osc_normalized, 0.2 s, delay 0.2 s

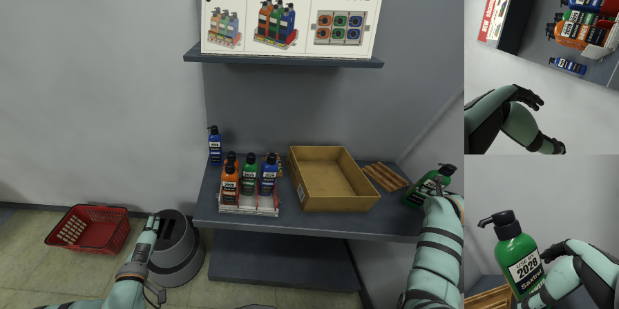R 351 -792 927, 76 -36 -53, -43 -90 0, 72, tips 13 -3 104, 17 81 105, 4 82 106. L 393 159 917, 74 15 -66, -66 36 -66, 65, tips 12 0 104, 18 -78 105, 3 -78 105. Base. Head -11 38. Camera 112 -18 1437, 73 -15 -67, -19 -98 1

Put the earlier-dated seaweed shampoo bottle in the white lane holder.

[0.024, -0.015, -0.018, 0.000, 0.000, 0.000, -0.48, 0.001, 0.016, 0.001, 0.000, -0.016, 0.000, 0.000, -0.010, 0.000, 0.000, 0.000, 0.000, 0.000, 0.000, 0.000, -0.62, 0.000, 0.000, 0.000, 0.000, 0.000, 0.000, 0.000, 0.000, 0.000, 0.000, 0.000, 0.000, 0.000, 0.000]
